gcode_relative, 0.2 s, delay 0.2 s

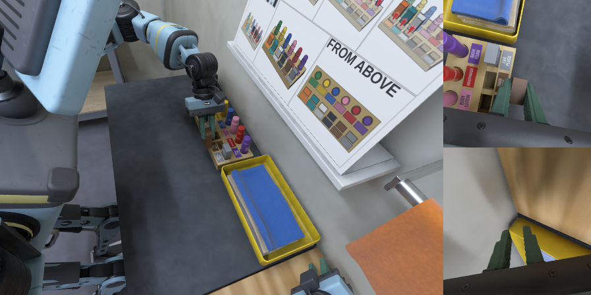R 656 -385 866, 62 49 -61, -71 0 -71, 20. L 527 63 902, -1 -43 -90, -100 0 1, 19. Base. Camera 348 -407 1440, 29 58 -77, 93 -35 9

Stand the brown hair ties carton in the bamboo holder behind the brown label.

T2 G91 G1 X16.7 Y-0.6 Z-3.1 A0.1 B-0.3 C0.5 S15.8
